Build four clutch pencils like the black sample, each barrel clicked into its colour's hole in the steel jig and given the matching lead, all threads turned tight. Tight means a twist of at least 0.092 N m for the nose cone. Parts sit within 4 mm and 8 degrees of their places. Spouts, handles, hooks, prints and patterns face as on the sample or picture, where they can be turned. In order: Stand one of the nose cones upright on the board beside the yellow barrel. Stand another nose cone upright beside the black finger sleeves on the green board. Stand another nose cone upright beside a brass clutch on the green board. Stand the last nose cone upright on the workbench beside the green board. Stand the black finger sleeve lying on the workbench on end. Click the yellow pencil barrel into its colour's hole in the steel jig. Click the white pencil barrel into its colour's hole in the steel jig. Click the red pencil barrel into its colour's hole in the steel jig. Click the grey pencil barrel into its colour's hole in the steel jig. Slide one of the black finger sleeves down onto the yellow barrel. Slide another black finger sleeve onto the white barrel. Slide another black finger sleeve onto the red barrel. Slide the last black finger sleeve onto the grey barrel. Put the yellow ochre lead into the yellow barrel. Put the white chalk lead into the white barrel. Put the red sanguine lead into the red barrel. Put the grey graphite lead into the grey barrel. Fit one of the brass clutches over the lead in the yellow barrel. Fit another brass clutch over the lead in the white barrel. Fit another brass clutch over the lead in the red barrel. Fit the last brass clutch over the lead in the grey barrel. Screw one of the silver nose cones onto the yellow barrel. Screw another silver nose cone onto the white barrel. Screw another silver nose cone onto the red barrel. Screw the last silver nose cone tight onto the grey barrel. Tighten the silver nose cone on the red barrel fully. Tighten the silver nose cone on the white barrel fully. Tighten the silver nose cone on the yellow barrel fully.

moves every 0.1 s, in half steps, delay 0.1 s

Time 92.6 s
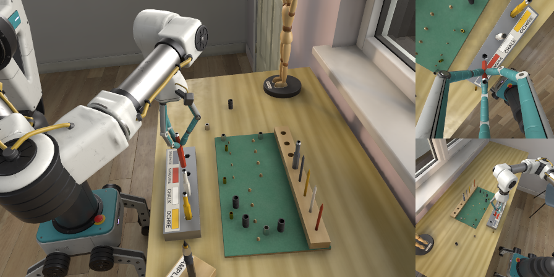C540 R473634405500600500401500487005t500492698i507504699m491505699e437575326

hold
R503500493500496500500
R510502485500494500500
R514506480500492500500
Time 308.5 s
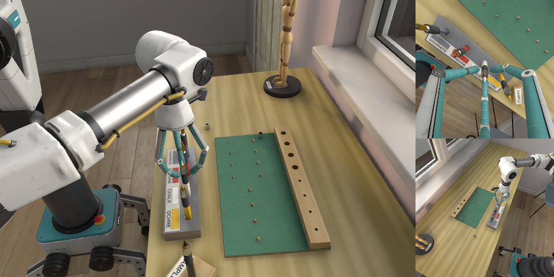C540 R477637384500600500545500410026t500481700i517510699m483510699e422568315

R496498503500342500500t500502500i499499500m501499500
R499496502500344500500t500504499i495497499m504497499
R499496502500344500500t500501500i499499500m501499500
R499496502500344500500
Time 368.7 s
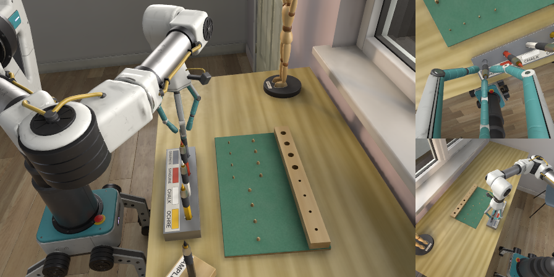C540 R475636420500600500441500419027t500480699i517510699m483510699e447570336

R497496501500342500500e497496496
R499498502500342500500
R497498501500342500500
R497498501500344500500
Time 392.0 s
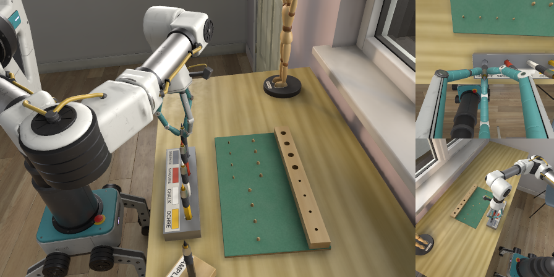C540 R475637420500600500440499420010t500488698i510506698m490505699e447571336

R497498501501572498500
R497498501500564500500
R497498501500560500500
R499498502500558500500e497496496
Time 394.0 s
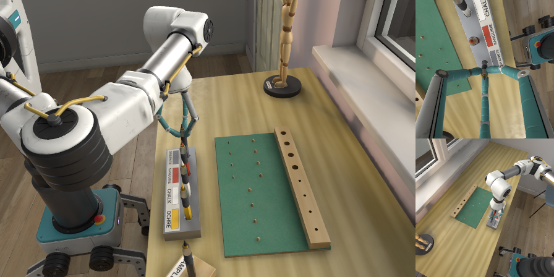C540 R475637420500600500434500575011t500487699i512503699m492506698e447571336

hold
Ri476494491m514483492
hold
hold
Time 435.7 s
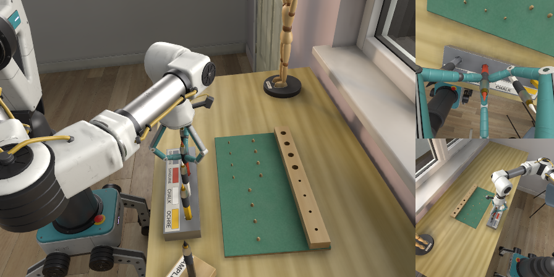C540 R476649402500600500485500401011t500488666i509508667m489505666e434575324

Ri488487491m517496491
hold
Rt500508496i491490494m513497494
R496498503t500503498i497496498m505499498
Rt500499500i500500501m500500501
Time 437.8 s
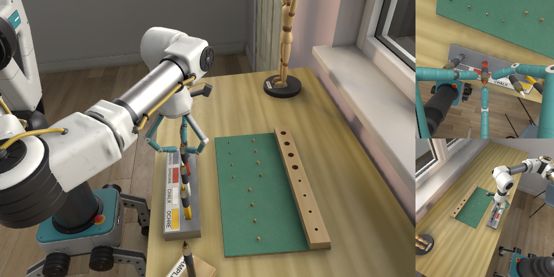C540 R476636402500600500486500401027t500480667i517510667m483510667e434570324

R500376471500452500500
R501394452500422500500
R503416437498400499500
R504438431498392499500
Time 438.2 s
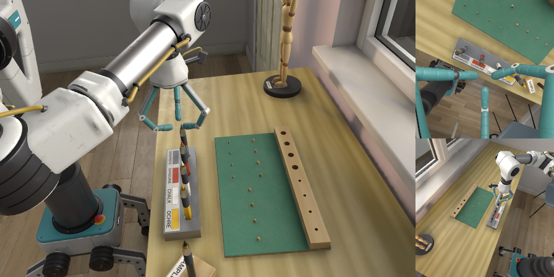C540 R476617396500600501515501401027t500480667i517510667m483510667e431564321

R505484438498400499500
R502534450499416502500
R500586467499442502500e463522476
R501618480500464500500e466528479
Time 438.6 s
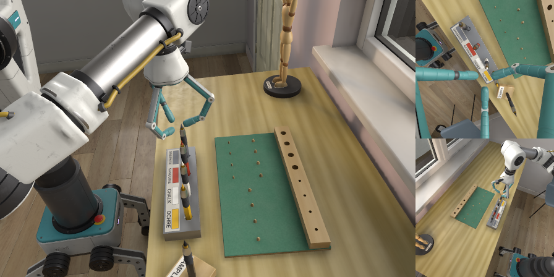C540 R477616386500600501564500423028t500480667i517510667m483510667e425565317

R499628493498482499500e473530483
R497624496
R496602498498496499500
R497576501t500502500i498499500m502499500
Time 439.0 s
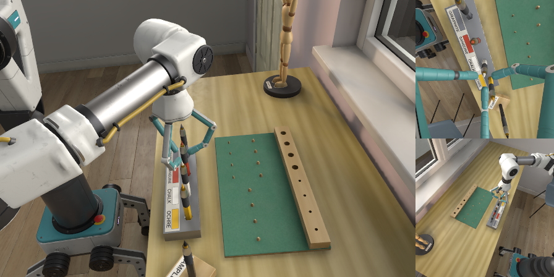C540 R477636384500600500572500431028t500480667i517510667m483510667e423570315

R496544503t500503499i497498499m503498499
Rt500502500i499499500m501499500
hold
Rt500502501i498499501m502499501
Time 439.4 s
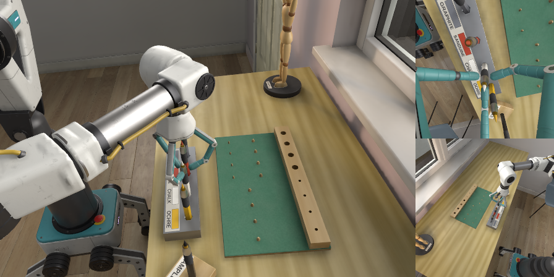C540 R477644384500600500573500431023t500482667i515509667m485509667e422572315

Rt500505501i496498501m504498501
Rt500505500
Rt500505500i496497500m504497500
Rt500506500i495497500m500500499
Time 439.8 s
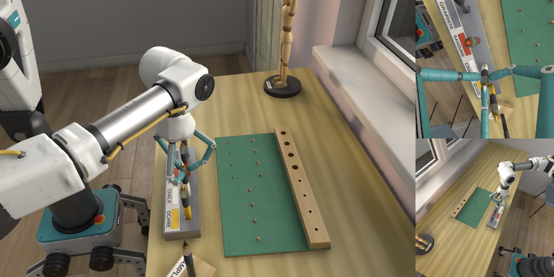C540 R477644384500600500573500431015t500487668i512507668m487508668e422572315

Rt500500499
Rt500503497i496498497m505497497
Rt500507494i492495494m512493494
Rt500510494i490494493m514492493
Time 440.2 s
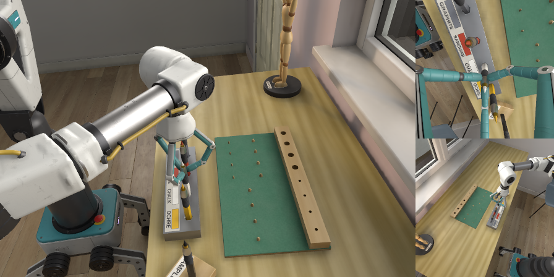C540 R477644384500600500573500431012t500488667i510506668m487508667e422572315

hold
R499496502m512493493
hold
Ri490495493
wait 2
R497496501500512500500
R497498501500526500500
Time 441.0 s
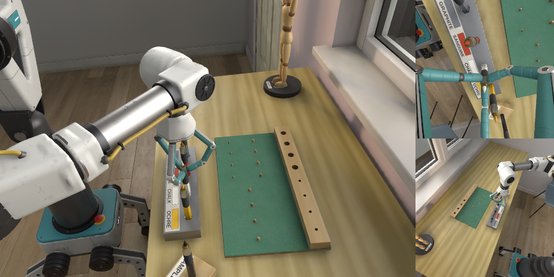C540 R477644384500600500572500431011t500489666i510506667m488507667e422572315

R497498501500536500500
R497498501500540500500
R498498504500540500500
R498500504500540500500t500508496m511490494
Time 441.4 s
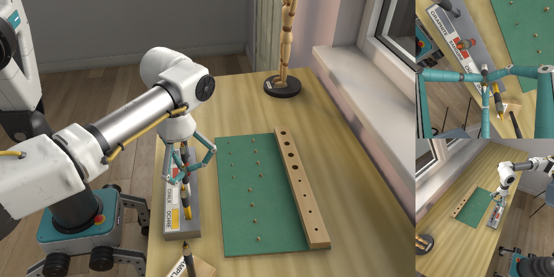C540 R477644384500600500556500417011t500489666i511504667m489509667e422572315

R498498504501540498500
R497498501500540500500i488498494m510489494
R497498501500540500500t500509495i485498492m511488492
R497498501500540500500t500511494i483497491m512487491
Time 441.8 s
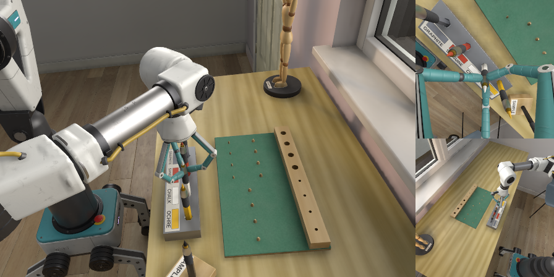C540 R477644384500600500535500407011t500489666i511504667m489508667e422572315

R496498503500540500500t500512493i482496490m514486490
R496498503500540500500
R497498501500532500500i482497490
R499498502500524500500
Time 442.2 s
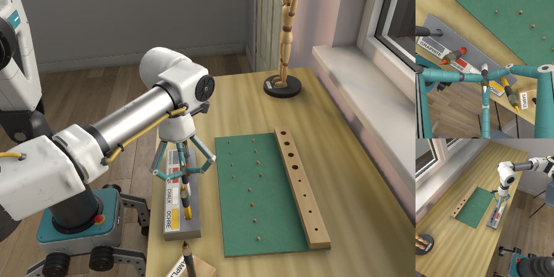C540 R477645384500600500514500401011t500489666i511504667m489509667e422573315

R499498502500518500500
R499498502500516500500
R498498504500514500500t500511494i481498490m513485490
R496498503500514500500
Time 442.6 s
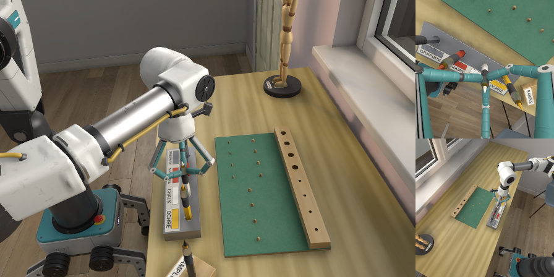C540 R477645384500600500505500400011t500490666i511504667m489509667e422573315

R496498503500514500500
R497498501500514500500
R499498502500496500500
hold
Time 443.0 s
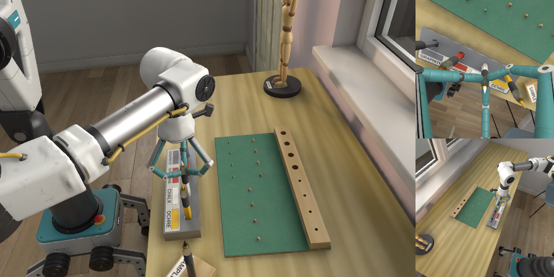C540 R477645384500600500499500400011t500489666i511504667m489508667e422573315

Ri481499490m513484489
hold
hold
R496498503500516500500
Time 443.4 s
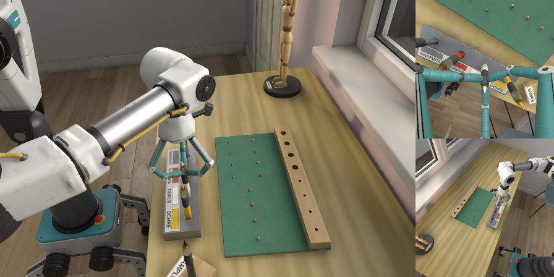C540 R477645384500600499503499400011t500489666i510506666m489508667e422573315

R496498503500528500500
R496498503500526500500
R496498503500516500500
hold
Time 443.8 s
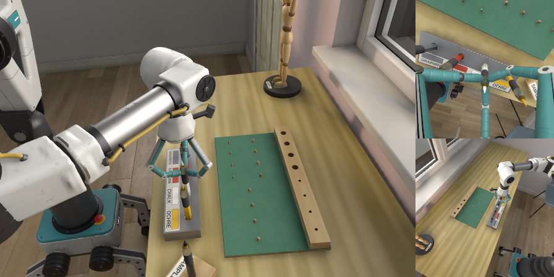C540 R477645384500600499491499400011t500489666i510506666m489508667e422573315

hold
hold
R499496502500496500500t500508496i487497493m511489493
R499496502500492500500t500503499i495499498m504496498
R499496502501492498500t500499500i500500501m500500501
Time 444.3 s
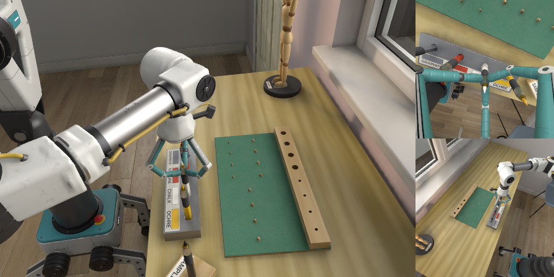C540 R477645384499600499492499400011t500489666i510506667m489508667e422573315

R499496502501500498500t500499500i501501500m499501500
R497498501501528498500t500498500i501501500m498501500
R497502501500560500500t500498499i502502499m498501499
R496504503500584500500t500494500i505503500m495502500
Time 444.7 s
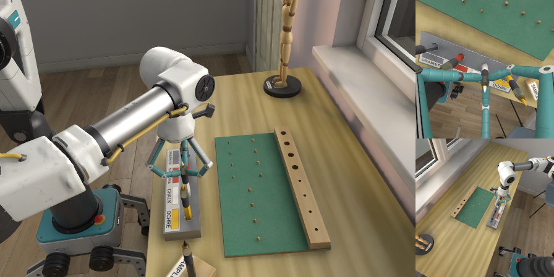C540 R477644384500600500486500401015t500487667i512507667m487510668e422573315

R496508503500590500500t500493500i506503500
R498516504500566500500t500495501m497500500
R499522502t500500501i501500500m500498500
R499518502500514500500
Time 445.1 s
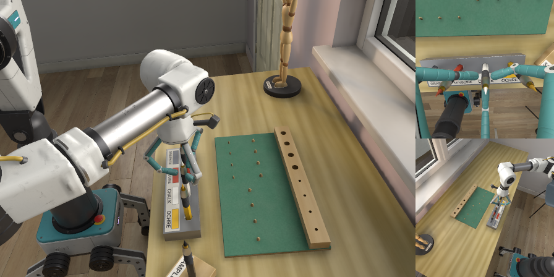C540 R477647384500600500445500416027t500480667i517510667m483511668e422574315

R497510501t500502500i498499500m502498500
Rt500505500i496498500m504498500
Rt500505500m504498500
Rt500505500i496498500m504498500
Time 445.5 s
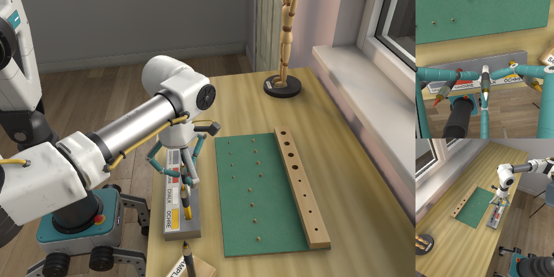C540 R477649384500600500442500418019t500485668i515508667m486508668e422575315

Rt500505500i496498500m504497500
Rt500505500i496498500m504497500
Rt500501500i499500500m501500500
Rt500504496i494497496m506497496
Rt500509493i489493493m512494492
Rt500512491i485491490m515491489
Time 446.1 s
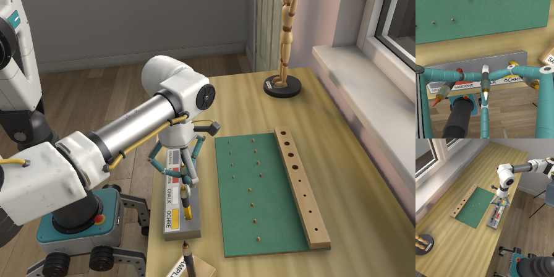C540 R477649384500600500443500418012t500489667i511507667m489506668e422575315

Rt500511493
hold
Rm515492491
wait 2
R499496502501490498500
R499498502501478498500
R499498502501470498500
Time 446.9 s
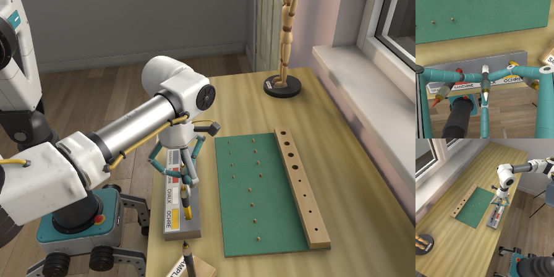C540 R477649384500600500445500417011t500490666i511507667m489506667e422575315

R499498502500466500500
R499498502500466500500
R499498502500466500500
R497500501500466500500e498494499
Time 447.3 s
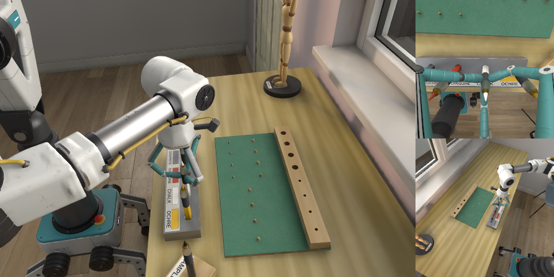C540 R477649384500600500461500408011t500490666i510508666m488505667e422575315

R497500501500468500500
R497500501500476500500t500510495m517495491
hold
hold
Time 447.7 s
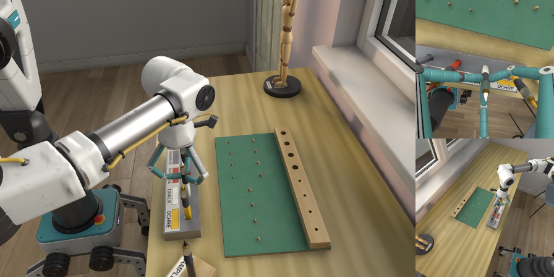C540 R477649384500600500477500403011t500490666i510508666m488505667e422574315

hold
Ri488489491
hold
R498500504500496500500
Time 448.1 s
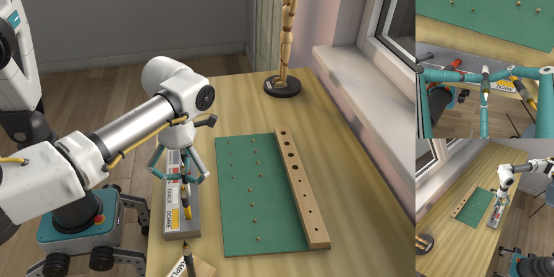C540 R477649384500600500478500402011t500490666i510508666m488505667e422574315

R498500504500490500500
R498500504500486500500m517496490
hold
hold
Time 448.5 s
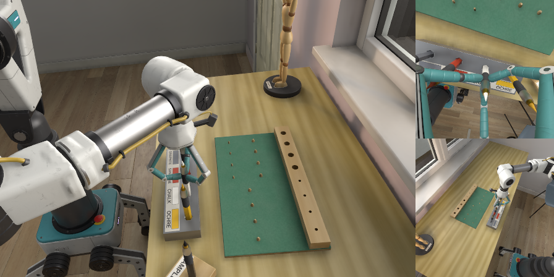C540 R477649384500600500483500401011t500490666i510508666m489505666e422574315

hold
hold
Rt500507496i490491494m513497494
Rt500502498i496497498m505499498
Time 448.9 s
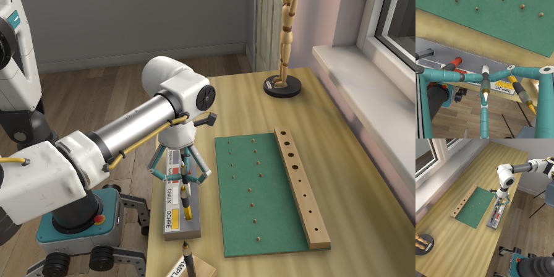C540 R477649384500600500485500401012t500489666i510508666m488506667e422574315

R497498501t500499500i500500501m500500501
Rt500499500i501501500m499500500
Rt500498500i502501500m498501500
Rt500498500i502501500
Rt500493500i505503500m495503500
Rt500493500i505502500m495503500
Rt500494501i504501501m497503501
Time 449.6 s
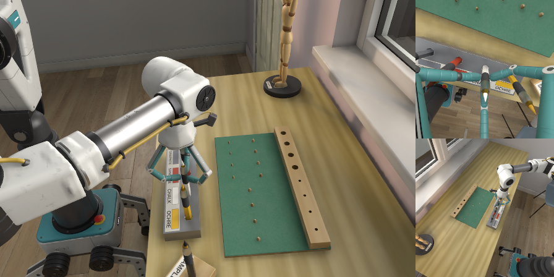C540 R477649384500600500485500401024t500482666i515511667m483508667e422574315

hold
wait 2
R499494502
R499478502
R499454502
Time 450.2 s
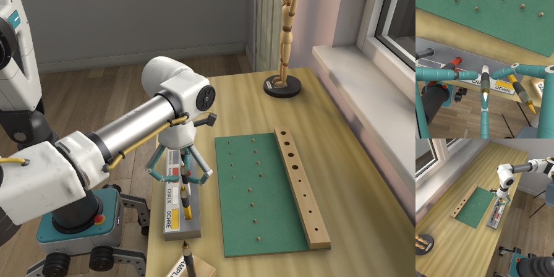C540 R477648384500600500485500401027t500480667i517511668m483510668e422574315

R496422503
R496394503
R497374496498492499500
R499364488500480500500
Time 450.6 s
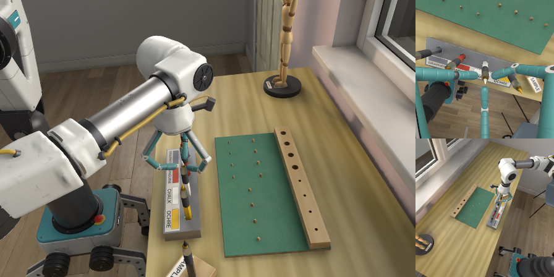C540 R477634384500600500485500401027t500480667i517511668m483510668e422570315

R499376471500450500500
R499396451500422500500
R501416438498400499500e466474479
R501436432498392499500e465478481
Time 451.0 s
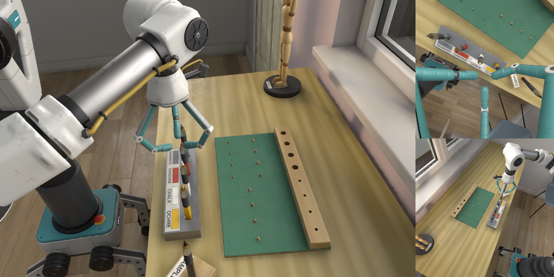C540 R478615377501600501522501402027t500480667i517511668m483510668e420566313

R501482438498400499500e458490478
R500534449499416502500
R501586465499442502500
R501618480500464500500
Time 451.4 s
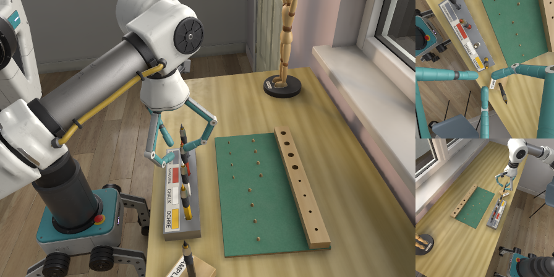C540 R478618368500600501566500425027t500480667i517511668m483510668e414565310

R500630491498480499500
R497624496
R497602501
R497574501t500502500i499499500m502499500
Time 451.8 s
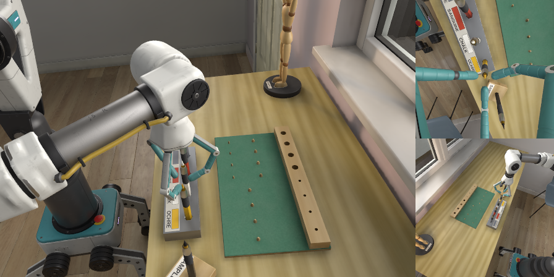C540 R478638367500600500572500431027t500480667i517510668m483510668e411569309

R497544501t500503499i497498498m504498498
Rt500502500i498499500m502499500
Rt500505500i496497500m504497500
Rm504498501
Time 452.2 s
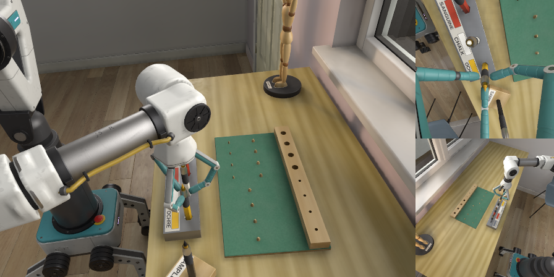C540 R478644366500600500572500431021t500483667i515509667m486508667e411571309

Rt500504500i496497500m504498500
Rt500505500i496498500m501500500
Ri496498500
Rt500502499i497499498m504498498
Rt500505495i492495494m510494494
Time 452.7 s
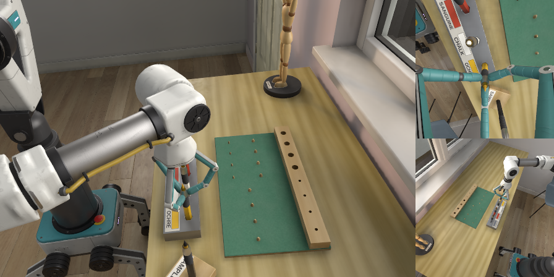C540 R478644367500600500572500431013t500488668i511507668m488507668e410571309

Rt500508494i489493492m513492492
Rm512493493
hold
Ri490494494
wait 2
R498496504500512500500
R498496504500526500500
